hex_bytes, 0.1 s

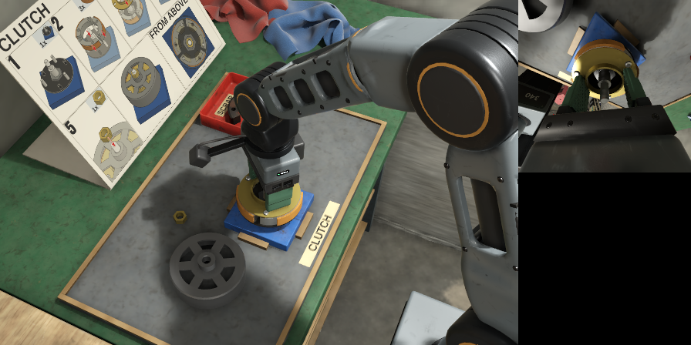R 2 734 565, -1 100 1, -37 -1 93, 56. Base. Camera 822, -1 78 63, 100 2 0

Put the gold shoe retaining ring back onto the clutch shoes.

8008008008008008004B8800800800
